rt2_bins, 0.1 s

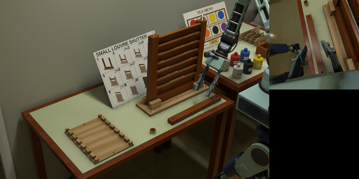R 386 44 115, -1 52 -86, 100 1 0, 58. Base. Camera -685 1302 1169, 66 -51 -55, -61 -80 1

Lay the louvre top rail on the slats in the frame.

0 129 132 125 128 128 128 147 128 128 128
